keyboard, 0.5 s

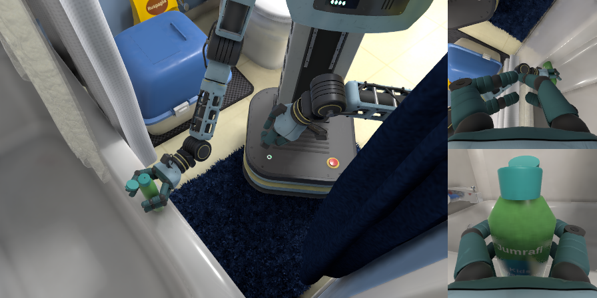R -238 900 360, -69 0 -72, -72 0 69, 47, tips 19 -32 131, 19 32 131, -19 32 131, -19 -32 131. L 105 740 459, -45 89 12, -32 -4 -95, 0, tips 1 0 132, 19 -13 105, -19 -12 106, -19 12 106. Camera 1007, 0 87 50, 100 0 0

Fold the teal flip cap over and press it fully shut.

R> x15 thumb 0 8 0 index 0 -6 0 middle 0 -6 0 ring 0 6 0
